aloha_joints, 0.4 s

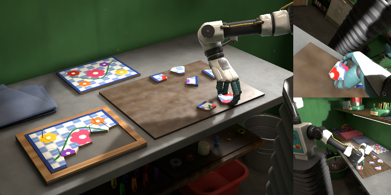R joints -9 58 89 88 -102 -124, 230 -471 875, 0 0 -100, -57 82 0, 60, tips 15 11 125, 24 86 126, 6 86 125, -10 40 63, -21 39 57. Torso joints 454. Base. Camera 400 825 1599, 8 -87 -49, -100 -8 -1
[-0.159, 1.012, 1.561, 1.536, -1.786, -2.172, 0.63, 0.015, 0.011, 0.125, 0.024, 0.086, 0.126, 0.006, 0.086, 0.125, -0.010, 0.040, 0.063, -0.021, 0.039, 0.057, 0.454, 0.000, 0.000, 0.000]

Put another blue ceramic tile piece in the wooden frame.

[-0.208, 1.111, 1.624, 1.641, -1.741, -2.132, 0.47, 0.015, 0.020, 0.124, 0.023, 0.081, 0.125, 0.006, 0.081, 0.125, -0.009, 0.040, 0.058, -0.021, 0.040, 0.053, 0.454, 0.000, 0.000, 0.000]
